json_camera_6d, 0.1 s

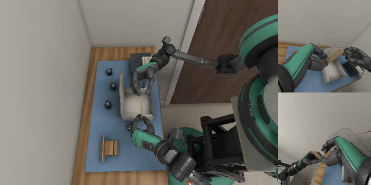R 15 -3 666, 2 91 -42, -100 1 -2, 16, tips 15 31 124, 24 62 125, 6 62 125, -10 40 66, -22 39 60. L 10 96 658, -2 -51 86, 100 -3 1, 0, tips 15 -41 124, 23 -54 125, 7 -54 125, -10 -42 56, -22 -42 51. Base. Camera 799, 1 -50 -87
{"right": {"position": [0.015, -0.003, 0.666], "rotation": [0.020, -0.423, -0.906, -1.000, 0.005, -0.024], "gripper": 0.016, "thumb": [0.015, 0.031, 0.124], "index": [0.024, 0.062, 0.125], "middle": [0.006, 0.062, 0.125], "ring": [-0.010, 0.040, 0.066], "little": [-0.022, 0.039, 0.060]}, "left": {"position": [0.010, 0.096, 0.658], "rotation": [-0.016, -0.859, -0.512, 1.000, -0.025, 0.012], "gripper": 0.000, "thumb": [0.015, -0.041, 0.124], "index": [0.023, -0.054, 0.125], "middle": [0.007, -0.054, 0.125], "ring": [-0.010, -0.042, 0.056], "little": [-0.022, -0.042, 0.051]}, "base": [0.000, 0.000, 0.000]}

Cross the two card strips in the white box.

{"right": {"position": [0.015, -0.004, 0.667], "rotation": [0.022, -0.424, -0.906, -1.000, 0.004, -0.026], "gripper": 0.016, "thumb": [0.015, 0.031, 0.124], "index": [0.024, 0.062, 0.125], "middle": [0.006, 0.062, 0.125], "ring": [-0.010, 0.040, 0.066], "little": [-0.021, 0.039, 0.060]}, "left": {"position": [0.011, 0.095, 0.658], "rotation": [-0.011, -0.825, -0.565, 1.000, -0.023, 0.015], "gripper": 0.000, "thumb": [0.017, -0.057, 0.117], "index": [0.022, -0.047, 0.122], "middle": [0.006, -0.046, 0.121], "ring": [-0.011, -0.043, 0.056], "little": [-0.022, -0.042, 0.051]}, "base": [0.000, 0.000, 0.000]}
